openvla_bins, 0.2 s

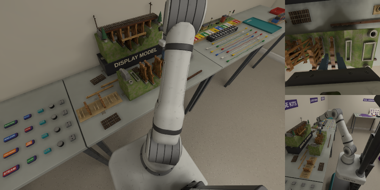R 152 -259 815, 0 60 80, 83 -44 33, 24. Base. Head -27 53. Camera 676, 0 -60 -80

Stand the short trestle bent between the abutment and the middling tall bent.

128 128 128 128 128 128 57 128 128 128 128 128
